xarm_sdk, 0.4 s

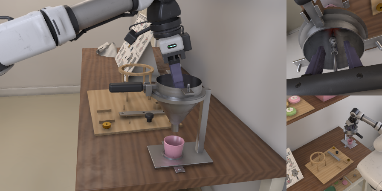R 766 -249 206, 26 -5 -96, 18 98 0, 40. Camera 554 -842 429, 19 90 -38, 98 -20 2
arm.set_servo_cartesian([766.3, -248.7, 205.6, -180.0, 15.4, 169.6])
arm.set_gripper_position(306)

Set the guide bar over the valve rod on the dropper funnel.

arm.set_servo_cartesian([759.8, -246.4, 225.2, -180.0, 15.4, 169.6])
